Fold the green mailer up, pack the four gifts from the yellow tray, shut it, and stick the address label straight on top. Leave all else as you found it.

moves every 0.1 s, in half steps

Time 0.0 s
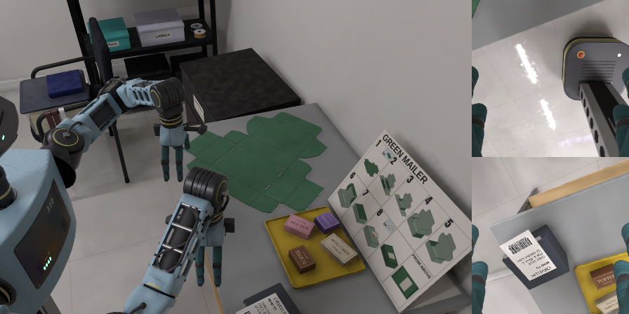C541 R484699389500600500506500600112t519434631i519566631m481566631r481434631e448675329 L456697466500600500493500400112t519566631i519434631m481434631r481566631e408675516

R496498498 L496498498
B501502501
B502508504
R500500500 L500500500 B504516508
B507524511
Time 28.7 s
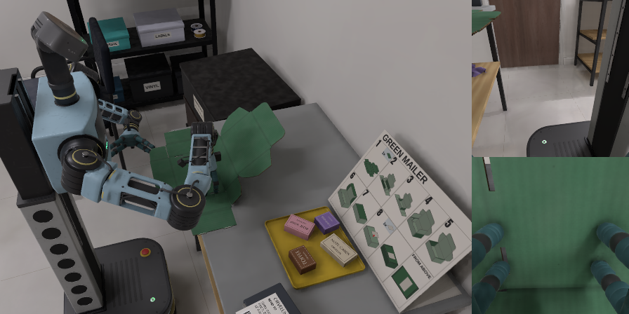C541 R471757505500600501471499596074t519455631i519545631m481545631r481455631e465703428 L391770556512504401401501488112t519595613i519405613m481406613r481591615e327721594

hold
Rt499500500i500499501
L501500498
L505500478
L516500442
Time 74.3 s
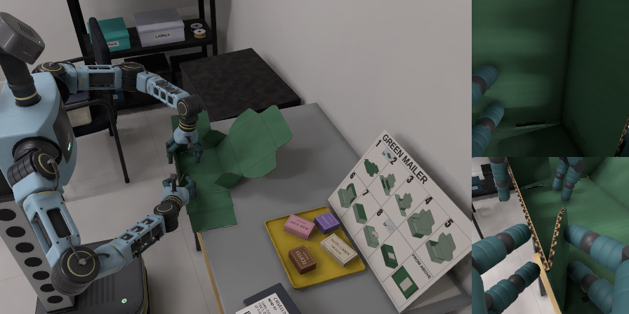C541 R451751498510531595599500489029t519476630i519520629m481525630r481480629e403711387 L448754535480598494406479474081t519548631i519450631m481450631r481548631e400700587

R502498492500518500500i500517502m500506501r500490502 Li500497500
R505498471500510500500t500496500i500516501r500493501 Lm500505501
R508496443500500500500i500505501m500502501e477476476 Li500498500m500506501
R512494420500492500500t500502500i500497500e474470472
R514492407500486500500i500494500r500498500e472472473 Lt500501501m500506501
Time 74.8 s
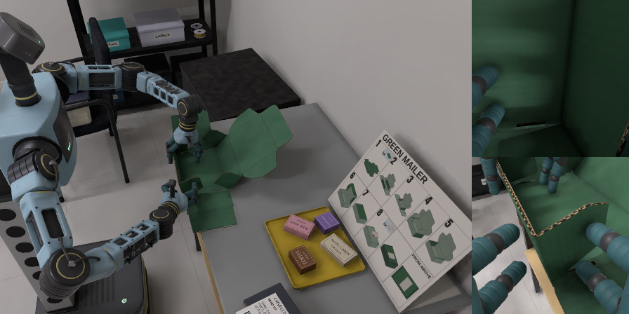C541 R453750489516531594599500483052t519468630i519536631m481531631r481470631e398707383 L448754535480598494406479474081t519548631i519450631m481450631r481548631e400700587

R514492403500484500500e470478476 Li500498500
R513492407500484500500e473486483 Li500499500m500507501
R508494436
Lt500499500
hold
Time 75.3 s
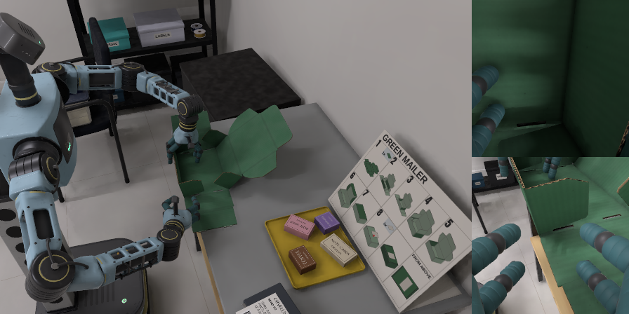C541 R455749473507531595600500492046t519469631i519532631m481531631r481469631e393703379 L448754535480598494406479474083t519549631i519451631m481450631r481548631e400700587

R500500500 Lt499498500m500508501
Li500500501
R500492500t500504501i500495500m500495500r500504501
R511456497 Lm500508501
R524416493t500505500i500495500m500495500r500505500
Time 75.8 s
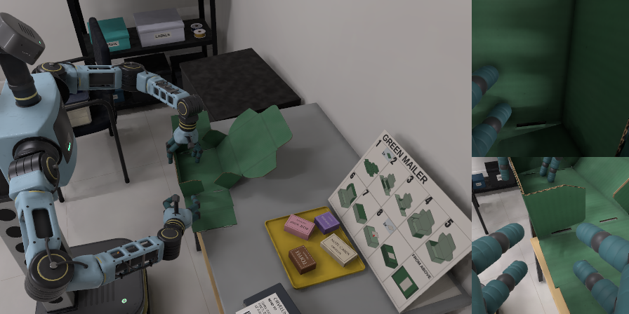C541 R456745472507531595600500492040t519472631i519528631m481528631r481472631e394702379 L448754535480598494406479474081t518548631i519450631m481457632r481548631e400700588

R537398500503496499500i500495499m500494499r500505499 Lt501499500i500501500m500501500
R543404512504490500500t500511497i500483495m500483495r500517495 Lm500496500
R557432542509482500500t500504500i500493499m500493499r500506499 Li500502500m500494499
R568460572513474501500t500499501i500502501m500503501r500498501 Lm500493499
R578482595515470501500 Lt500500499i500503501m500492499
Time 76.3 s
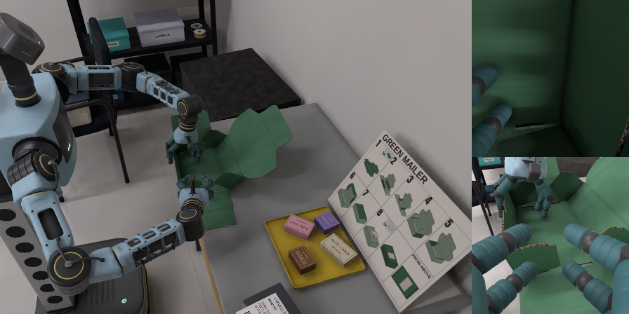C541 R468729479496525597600501504027t519477631i519520630m481520630r481479630e402707385 L448754534480598494406479474081t519548631i519450630m481456631r481548631e400700588

R580494608515468501500e616564641 Li500504501m500492499
R578504611513472501500t500499500 Lm500492500
R573508604509478500500 Li500504502m500492500
R548508574
R524504540501496498500 Lt500500501i500505502m500492499
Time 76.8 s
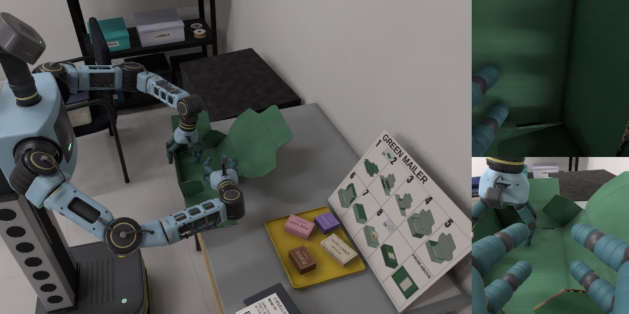C541 R482729498478517596597501523033t519475631i519525631m481525631r481475631e424716415 L448754535480598494406479474081t519548630i519451631m481454631r481548631e400700588

Lm500492499
hold
Li500505501
hold
Li500506501m500498500
R500502500
Lm500499500
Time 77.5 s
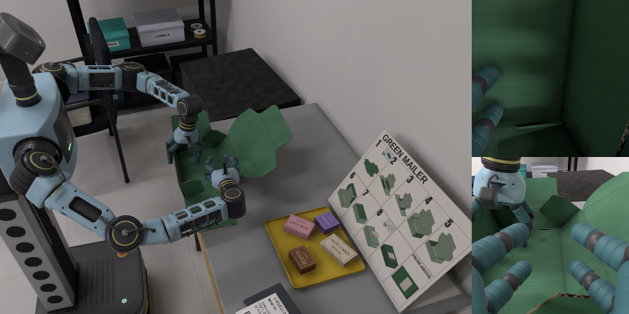C541 R483730500478518596597500522033t519475631i519525631m481525631r481475631e425716417 L448754535480598494406479474081t519548631i519451631m481449631r481548631e400700588

Li500507501
Lm500500501
Lm500501500
hold
Lm500501500
R502506501 Lt499499500m500502500
R508518502500498500500
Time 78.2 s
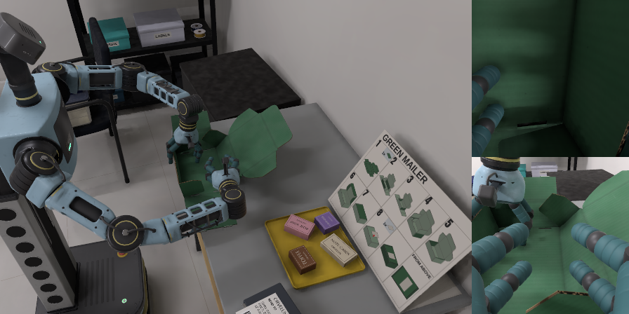C541 R484730500478518596598500522033t519475631i519525631m481525631r481475631e425716417 L448754535480598494406479474080t519548631i519452631m481450631r481548631e400700588

R510524503
R505524503500498500500 Lm500502501
R491516500 Li500507500m500502501
R475508495 Lt501500500m500503501
R464504491
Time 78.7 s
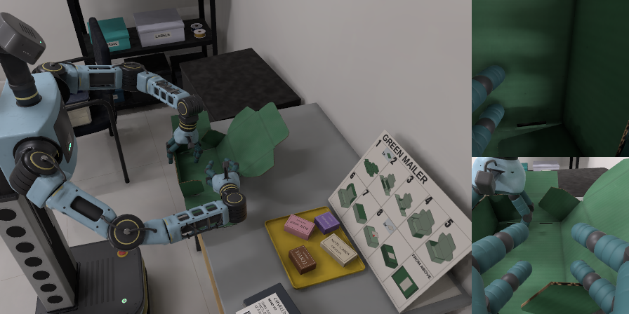C541 R483734499477517596597500523033t519475631i519525631m481526631r481475631e425717419 L448754535480598494406479474075t518548631i519457631m481450631r481548631e400700588

R457506490 Li500499500
R456508489 Li500496500m500504501
R455510491 Li500495500m500505501
R457512490m500499500e475506466 Li500496500
R457514490e476504469 Li500495500m500506502
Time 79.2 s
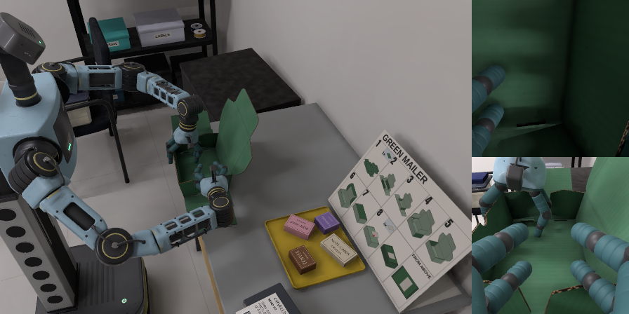C541 R474736497478518596597500523033t519475631i519525631m481526631r481475631e419720410 L448754535479598494406479474076t519548631i519456631m481450630r481548631e400700587

R464516491m500498499e479504475
R471518495 Li500494500m500507502
R481518497 Li500494499
R487520499r500494501 Lm500507501
R493520501r500489502 Li500495499m500507501
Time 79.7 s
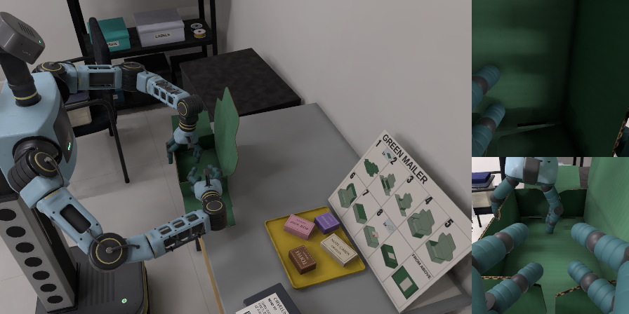C541 R470738496477517596597500523033t519475631i519525631m481523630r481486628e416720406 L448754535480598494406479474080t519548631i519451631m481451631r481548631e401700587

Rm500501501r500485504 Lm500507501
Rm500503501r500481504 Lm500507501
Rr500478505 Lm500508501
Rm500505501r500476504
Rr500473504 Li500499500
Rm500506502r500471504 L493484501t500495500i500506500m500507500r500495500
Rm500507502r500469504 L487440499m500506500
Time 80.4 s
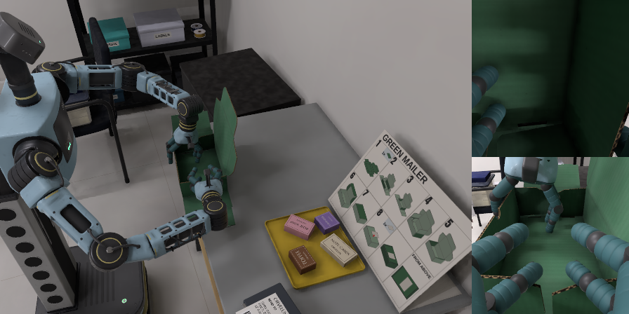C541 R470738496477517596597499523033t519475631i519525631m481521630r481483629e416720407 L447754535479598494406478474080t519547631i519451631m481453631r481547631e400700587

Rm500508502r500470503 L490398506t500499500i500503501m500501500r500499500
Rm500509502r500469502 L498378520t500492500i500513501m500511500r500488500e507436513
Rm500509502r500468502 L510384544497498501500t500499500i500502500m500501500r500499500e499430522
R493516501m500510501r500472500 L521400571495494497500
Rm500510501 L526424599486486488500m500496500
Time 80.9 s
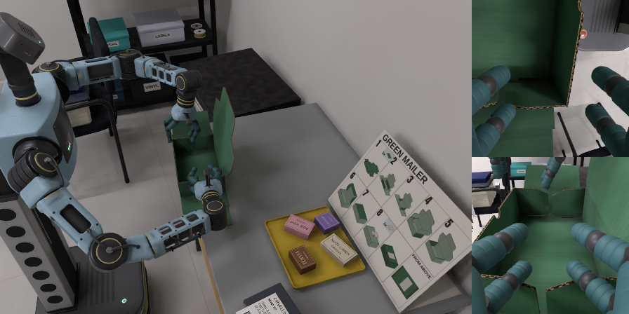C541 R470738496477517596597500523033t519475631i519525631m481522631r481475631e416720406 L448731541479597492406478473066t519542631i519459631m481460631r481541631e400688592

Rm500511501 L524450618473474474500i500498500
L519470631464464462500
Rm500511501 L516484637456458455500
Rr500476500 L515490638455454453500
Rm500510501 L515492638454454452500
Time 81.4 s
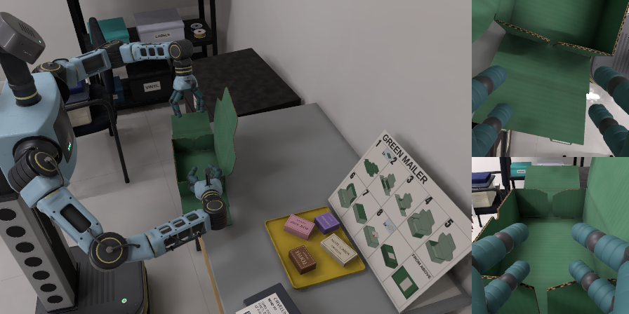C541 R470737496477517596597500523033t519475631i519525631m481525631r481473631e416720406 L454723568511593464412492453070t519543631i519457631m481457631r481543631e378690613

Rm500510501 L515502631455456453500
Rr500477500 L514522620460458457500
L514552603466464463500
Rr500478500 L511586584472470468500
L508588559480478478500
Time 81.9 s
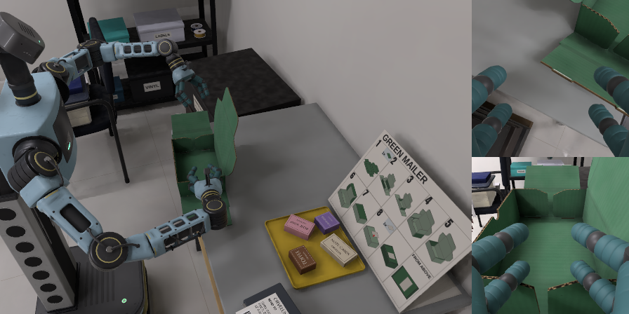C541 R470737496477517596597500523033t519475631i519525631m481526631r481473631e416720406 L458730593550569448428499430070t519543631i519457631m481457631r481543631e354695621

L503560531
Rm500508501r500479500
hold
hold
hold
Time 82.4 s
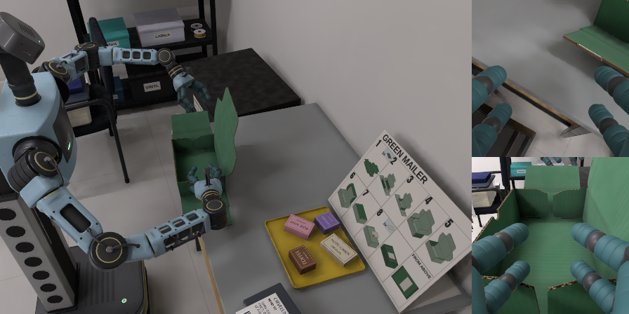C541 R470737496477517596597500523033t519475631i519525631m481526631r481474631e416720406 L459737597556564448432500426070t519543631i519457631m481457631r481543631e352697622

Rr500480501
hold
Rm500507501
Rr500481501
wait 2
L503500499501502498500
Rm500507501r500482501 L505500498
L509492487502500501500
L510482469504496505500
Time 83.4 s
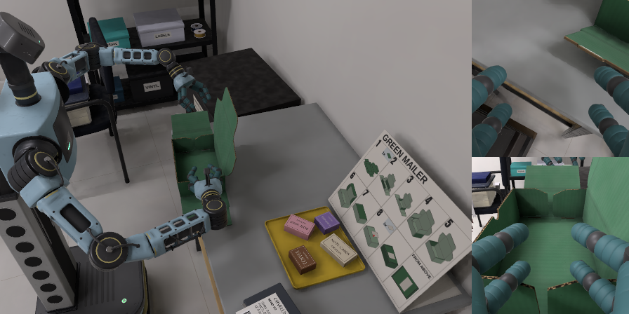C541 R470737496477517596597500523033t519475631i519525631m481525631r481474631e416720406 L459737597556564448432500427070t519543631i519457631m481457631r481543631e352697621

Rm500507501r500482501 L511472456506492506500
L510468448506490506500
L508466448505488507500
Rm500507501r500483501 L509466446505488507500
L509466446507486508500
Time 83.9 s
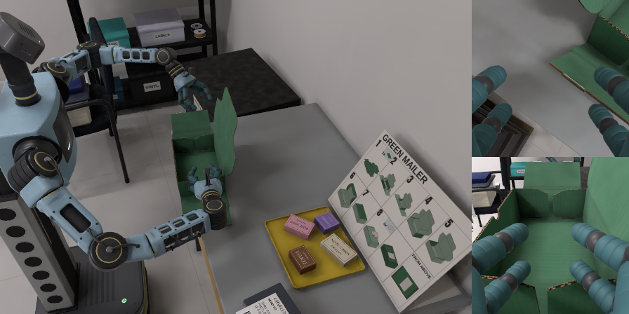C541 R470737496477517596597500523033t519475631i519525631m481525631r481474631e416720406 L461731587556569455437500422070t519543631i519457631m481457631r481543631e355695621

L508468445506480510500e524486497
L505470441507470513500
L503472440507462516500
L503474440507456516500
Rr500483501 L503476440507452513500
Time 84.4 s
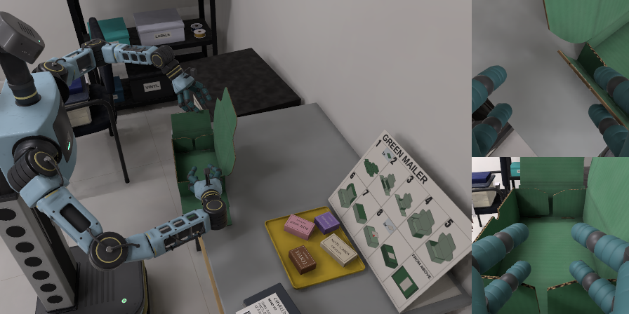C541 R470737496477517596597500523033t519475631i519525631m481525631r481474631e416720407 L462725575557577472457499410070t519543631i519457631m481457631r481543631e362693620

L502482437506450510500
L501490436502452508500
Rr500484501 L499496436502452505500
L499502436500452504500
L498514437501450503500
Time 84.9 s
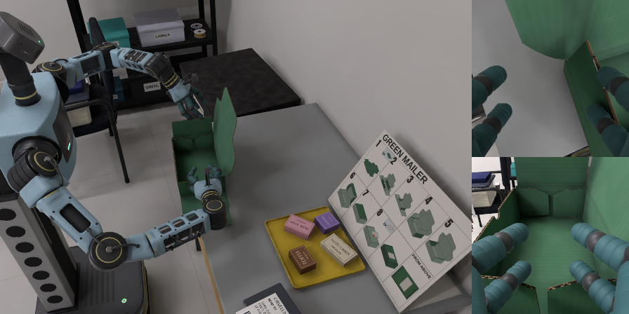C541 R470737496477517596597500523033t519475631i519525631m481525631r481475631e416720407 L462722562558581495492500400072t519545631i519457631m481457631r481540631e375694614

Rr500483502 L497526443501450503500r500504500e564512458
L498534453502460501500t499497500e553512461
L502538462500472500500t499494501r500509500
L506540473501486498500t500491501r500514500
L507542479503494495500t500495501i500504500m500504500r500502501
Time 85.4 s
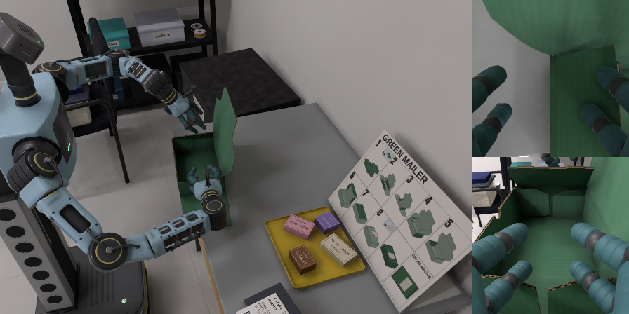C541 R470738496477517596597500523033t519475631i519525631m481525631r481475631e416720407 L462728552557581510519500402070t518543631i519457631m481457631r481538631e385697607

L507538483503498490500t500499500i500500499m500500499r500508500
L506538485503500486500t500501500i500499500m500499500
L508540490503500481500i500498500m500498500r500508500
Rr500482501 L507544495503500481500r500507499
L506544497504500480500r500505500e481544497
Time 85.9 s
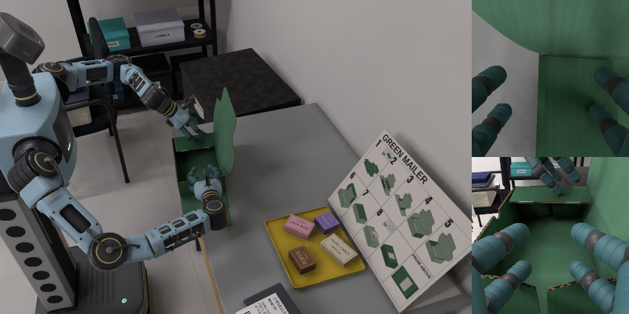C541 R470738496477517596597500523033t519475631i519525631m481525631r481475632e416720406 L464736550566574513520500402070t518543632i519457631m481457631r481545631e385702605

L506544501506500481500i500501500r500502500e479552493
L504540505505500482500t500494500i500511500m500510500r500488501e475550495
L503532506504500484500t500485498i500524497m500523497r500474498e477540496
Rr500482500 L503524506504500489500t500475495i500538491m500538491r500459492e481530497
Rm500508501 L502518508505500491500t500472492i500539485m500540485r500454485e487524495
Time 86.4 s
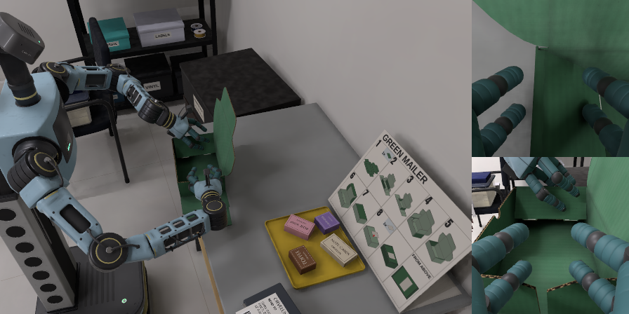C541 R470738496477517596597500523033t519475631i519525631m481525631r481475631e416720406 L465744550575565515519500402036t518529630i519477629m481476629r481532631e380711604

L501514507506500494500t500507501i500488502m500489502r500503500e489522494
L499514502t500513504r500514503e493520492
L499512497504500497500i500472506m500476505r500521504e493520492
L502508501504500497500t500502501i500489502m500492502r500511502e492518493
L501508503i500500501m500501500e492518493
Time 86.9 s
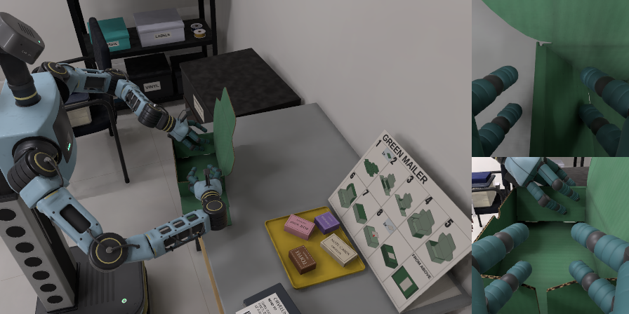C541 R470738496477517596597500523033t519475631i519525631m481525631r481475631e416720406 L465746551577562517520502402050t518532631i519465631m481466631r481535631e378716603

Rm500509502 L501508503503500499500t500495500i500505500m500505500r500503500e493518492
L501506503503500499500i500505500m500505500r500501500e493518492
Rr500481502 L502504501t500495500i500505500m500505500e494518490
Rm500509501 L502504501503500499500i500505500m500506500e494516490
L502504501t500495500i500505500m500506500e496516491
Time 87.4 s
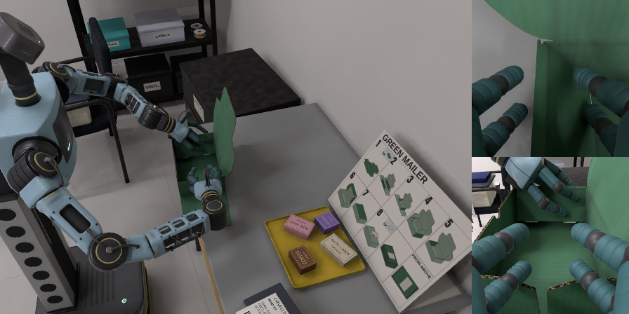C541 R470738496477517596597500523033t519475631i519525631m481525632r481475631e416720406 L465747551577561517520503402038t518525631i519471631m481472631r481538631e376720602

L500504500503500499500i500506500m500506500e496516491
L500504500t500495500i500506500m500506500e496516491
L501504498500500500500t500495500i500506500m500506500e494516490
L502502501497500501500t500495500i500506500m500506500e490516492
L502502501494500499500t500495500i500506500m500506500e488516493
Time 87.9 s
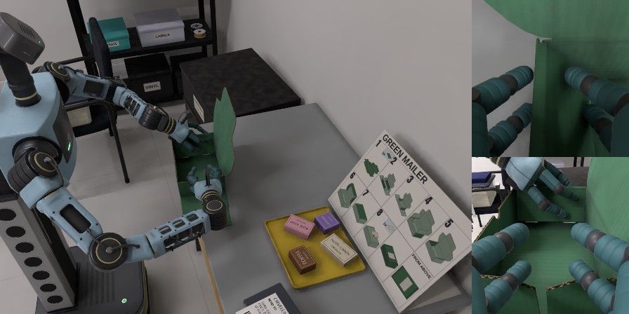C541 R470738496477517596597500523033t519475631i519525631m481525631r481475631e416720406 L466748551577561518520503402023t518518631i519479631m481481631r481538631e375723600

L501502503492500498500t500495500i500506500m500506500e486514497
Rm500510500 L499502502492500498500t500495500i500506500m500506500e487510499
L499500502492500498500t500494498i500509497m500510496r500490499
L499502502492500498500t500482491i500526487m500527486r500470493
L502502501490500497500t500472483i500539473m500540471r500454482e485512499
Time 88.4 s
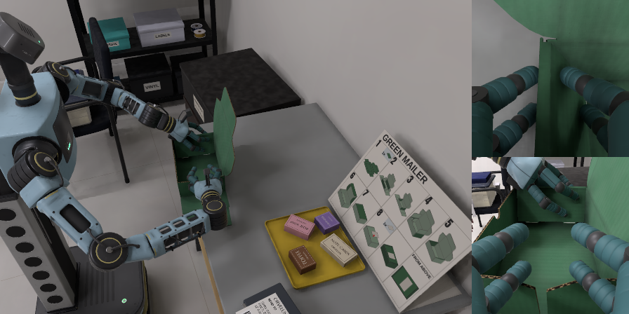C541 R470738496477517596597500523033t519475631i519525631m481525631r481475631e416720406 L466748552578561514520497402011t518514631i519486631m481486631r481530631e372725600

Rr500482501 L500500500490500497500t500471481i500540470m500542467r500459481
L500498496490500497500i500536472m500539469r500473487e483516493
L500498496489500499500i500535474m500539470r500474489
L500498496488500498500t501473484r500477490
Rm500510502 L498496495488500498500r500483492
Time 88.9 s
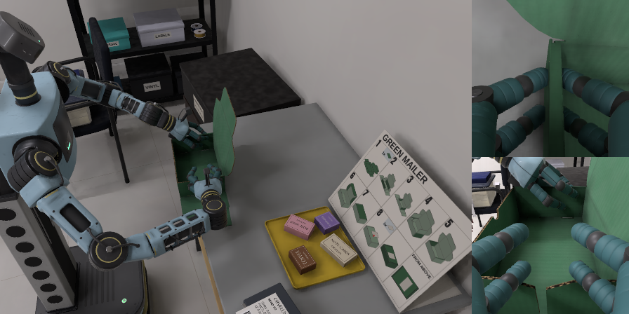C541 R469738496477517596597500523033t519475631i519525631m481525630r481474631e416720407 L466748553579561510519491402002t518512629i519493628m481491629r481510626e369727600

L498496495488498498500t500480489i500524484m500529481r500486492e487514495
Rr500483501 L501498494494498499500t500493497i500508496m500511495r500495498
L501500494501498498500t500500499i500499500m500499500r500501500
L501502494509498500500i500499500
Rm500510501 L501504494512498502500t500499500
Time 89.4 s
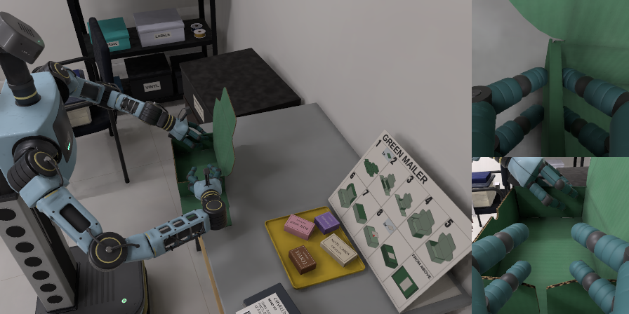C541 R469737496477517596597499523033t519475631i519525631m481525631r481474631e416720406 L465748552579561509519490402007t518513629i519490629m481488629r481512626e368729599

L500506496514498503500t500499500
L502506496516500504500
Li500503499m500503499
Rr500484501 L502502496506500501500m500503499r500499499
L501502498i500505498m500503499r500498499
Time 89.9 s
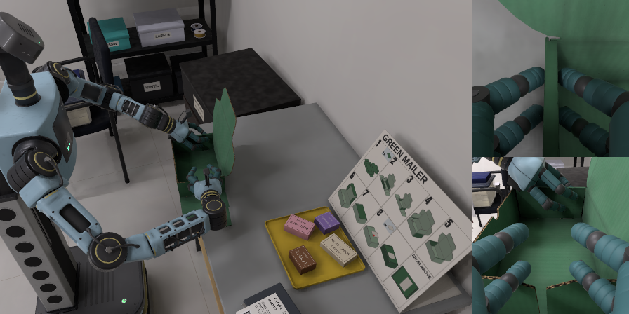C541 R469738496477517596597499523033t519475631i519525631m481525631r481474631e416720406 L465748552578561515520500402007t518513629i519489629m481488629r481512626e370729597

Lm500503499
Li500506498m500504499
L501504498502500501500t500502500i500504498m500502499r500499500
R496514500 L498506499510500503500m500501499
R496510500 L495508502518502505500r500500499
R496508500 L492512502524502506500r500499499
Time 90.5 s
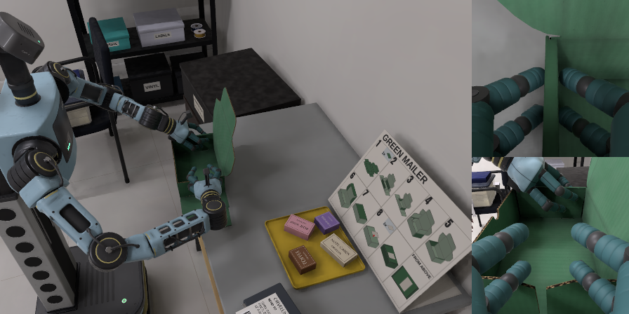C541 R469737496477517596597499523033t519475631i519525631m481525631r481474631e416720406 L465749552577561517520503402009t518514629i519490628m481489629r481513627e371729596

R496506500 L491512504524500506500t500499500i500504498m500499500
Rr500485501 L492516502
Rm500508501 L494520503509500500500
Rm500506501r500488500 L495524504505500498500r500495498
Rm500505501r500489500 L495526504505500496500r500494498
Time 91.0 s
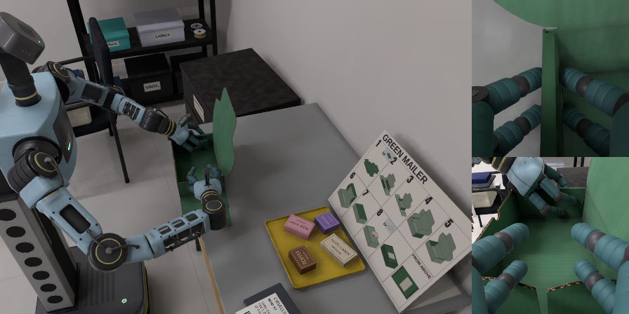C541 R469737496477517596597500523033t519475631i519525631m481529632r481471632e416720406 L464750553574563524519515403008t518514629i519490628m481489629r481516627e373729595

Rm500504501r500490500 L494526506507500492500r500493498e490502506
Rm500503501r500491501 L494524506509502487500
Rm500502500 L495524509511502483500r500492498
R501500503m500501500r500492501 L501502503497500501500i500505498r500491497
Rm500501500r500493501 Lr500490497
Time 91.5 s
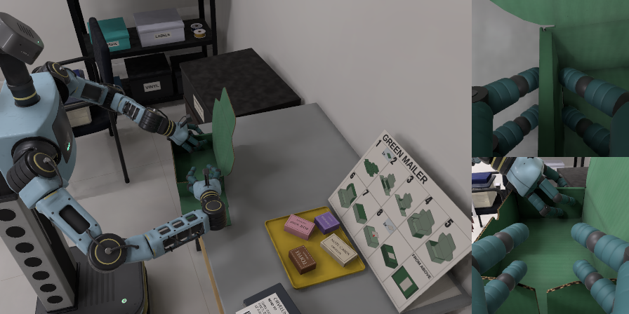C541 R469737496477517596597500523033t519475631i519525631m481528632r481470632e416720406 L464751552573565524517516403008t518514629i519489628m481488629r481516627e373728596

Rm500501500r500495500 Lr500489496
Rm500501500r500497500 L501500503i500506498
Rr500499500 L499500502504500493500r500489496
Rr500501500
Rm500501500r500502500 Lr500488496
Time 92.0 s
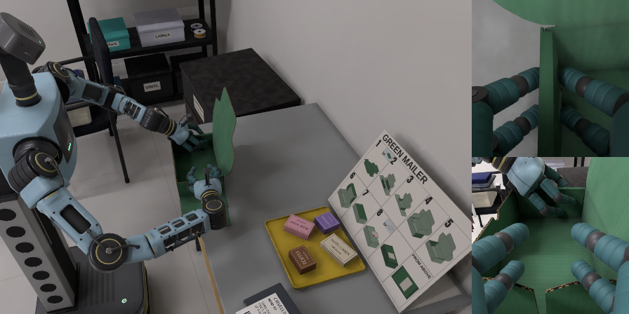C541 R469737496477517596597500523033t519475631i519525631m481526632r481469632e416720406 L464750553573564523518514403008t518514629i519489628m481488629r481515627e373728595

Rr500503500 L499502502500500496500r500489495
Rr500504500 L499498502493500492500r500488495
Rt500492500i500508500m500509499r500496499 L497494501487498486500t500500502i500497502m500499503r500502503
R499494502t500480500i500520500m500523499r500484499 L496492498484498484500i500495503r500506504
R498484492t500478500i500522500m500530497r500480499 L496492498484498484500t500499502i500495502m500500502r500508504
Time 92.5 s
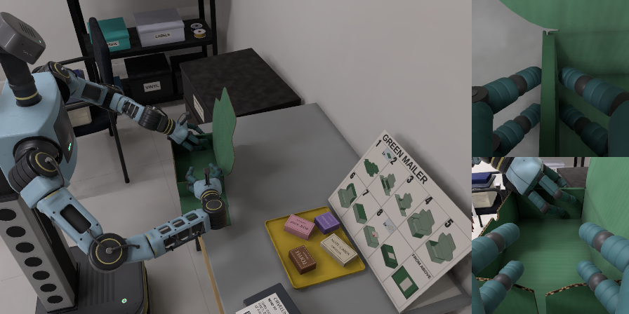C541 R469737496477517596597500523056t519463632i519535632m481537631r481464631e416720406 L464749552576562519520505402011t518514631i519486630m481487631r481517630e371729597

R498472458m500529497r500480499 Lt500497501m500504501
R497466423m500511499r500489499 Lt500496500m500505500
R497472405m500498501r500497500 L496500498t500495500m500503500
R498482412m500493502 Lt500495498i500507498m500509496r500491498
R498492442i500501500 L498502499t500486492i500522490m500523487r500476490
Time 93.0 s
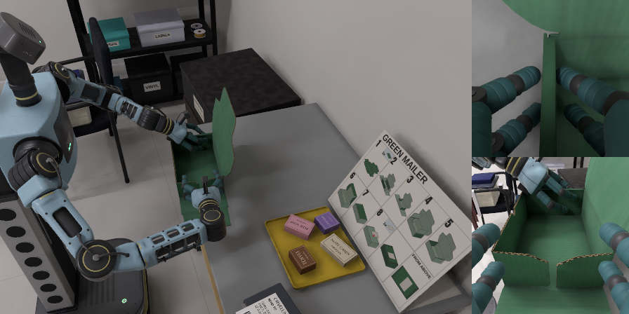C541 R469731480478518596597500523079t519452631i519547631m481551631r481451631e412716398 L464749552578560517520502402008t518510631i519486630m481489632r481518631e369729597

Rm500496501r500501500 Lt500478487i500533481m500535476r500465481
Rm500498500 L499502502499500497500t500476486i500531480m500536474r500469481
Lr500474484
Li500529481
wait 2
L497500501
L496498503
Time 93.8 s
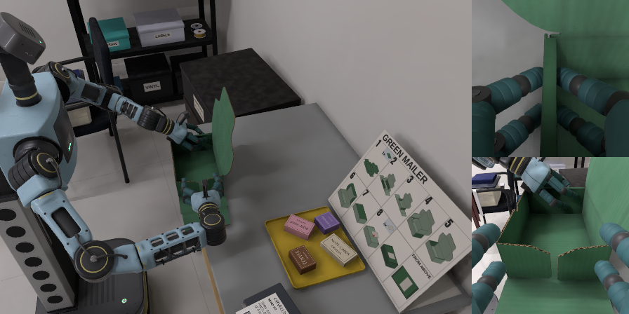C541 R469731478477517596597500523079t519452631i519548631m481548631r481452631e411716397 L464749552578560517520502402003t518510630i519490629m481491631r481511628e369729597

L488498509499496497500
L479500518499490497500
L473500524499486497500
L472500526499486497500
L480500519
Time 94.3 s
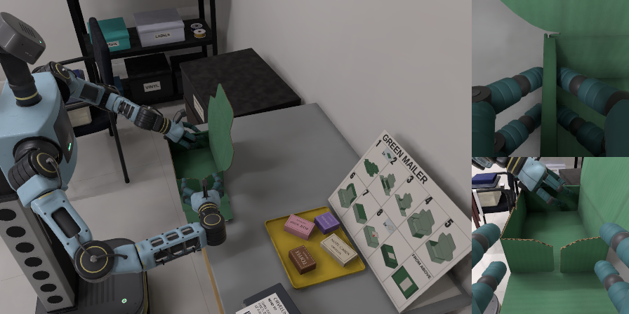C541 R469731478477517596597500523079t519452631i519548631m481548631r481452631e411716397 L460749555577560522527501404003t518509630i519490629m481492630r481511628e366730598

hold
L495500504
hold
hold
R471520470494510499500e466484458
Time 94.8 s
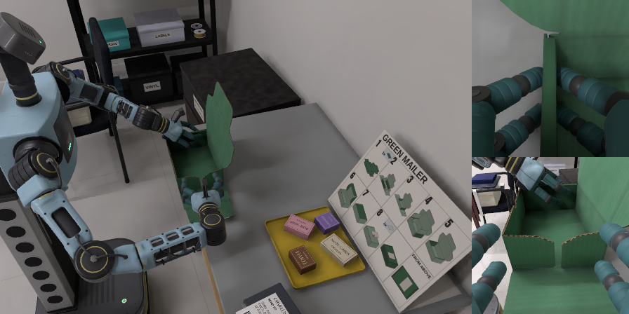C541 R469731478477517596597500523079t519452631i519548631m481548631r481452631e411716397 L459749557577560523528501404003t518509630i519490629m481492630r481511628e365730599

R444544440489520499500e429464422
R422560418485526499500e405438402
R418560416485526499500e408422413
R428554428485522499500e426422435
R440546442487518499500e447428455
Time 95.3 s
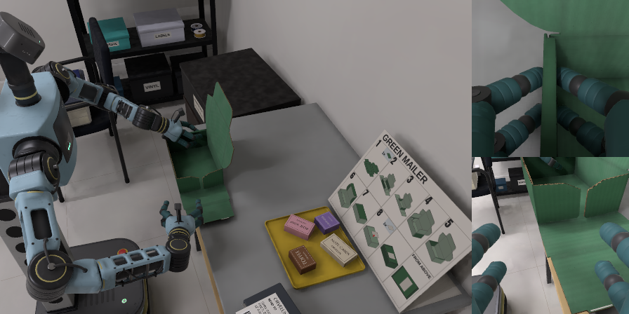C541 R454744461496528596600500504079t519452631i519548631m481548631r481452631e393702379 L459749557577559523528501404003t518509630i519490629m481492630r481511628e365730599

R448540449489516499500e464428469
R455552462491512500500e469460481
R458574477491510500500e467512493
R467598493494508499500e456582510
R481614510e456626531
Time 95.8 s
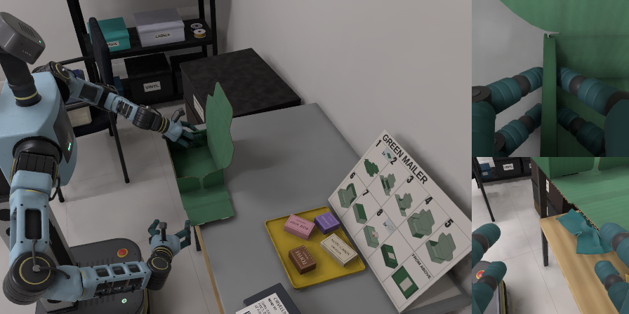C541 R447757455505533594600500495079t519452631i519548631m481548631r481452631e385699375 L459749557577560523528501404003t518509630i519490629m481492630r481511628e365730599

R491596520e470616538
R496556520e487568527
Re496524511
R496504503497500501500
R497500501
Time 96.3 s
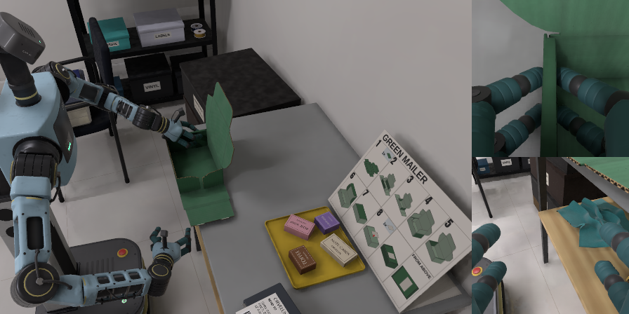C541 R446769458505534594600500494079t519452631i519548631m481548631r481452631e381714380 L459749557577560523528501404003t518509630i519490629m481492630r481511628e365730599

hold
hold
R509496509
R525492521
R529470525
R519442520
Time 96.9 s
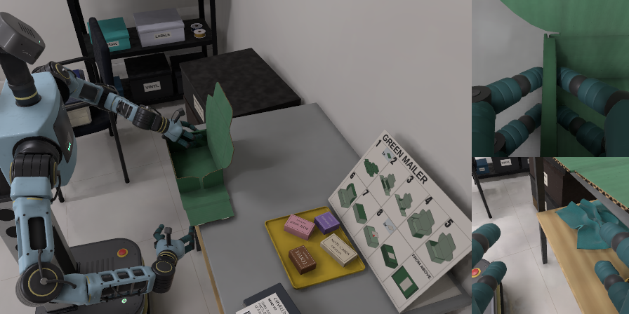C541 R449768460505534594600500495079t519452631i519548631m481548631r481452631e383716382 L459749557577560523528501404003t518509630i519490629m481492630r481511628e365730599

R506418515500498500500
R496408516502492501500
R493406521504484500500
R492408527509474500500e530482500
R490412538511460501500
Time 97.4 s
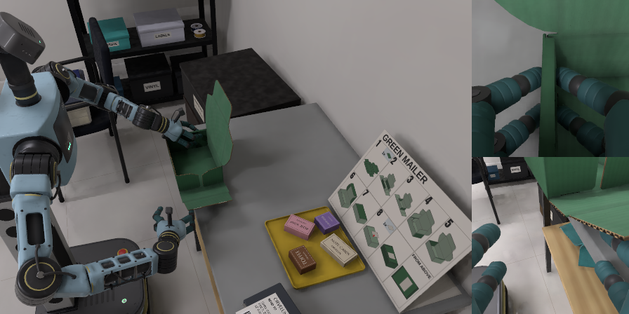C541 R449749464498533595600500502080t519452631i519548631m481548631r481452631e386707378 L459749557577560523528501404003t518509630i519490629m481492630r481511628e365730599

R491418550512448502500
R489430562511444501500
R486440572510448503500
R481456576506462501500
R477470574504478500500
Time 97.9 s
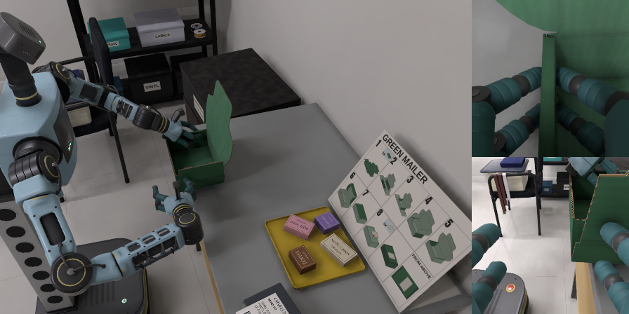C541 R446734477463525589592501538080t519452631i519548631m481548631r481452631e400717390 L459749557577560523528500404003t518509630i519490629m481492630r481511628e365730599

R489490533501492498500
R506508472496498498500
R522524423493502496500
R529536402491504495500
R527546401489506494500
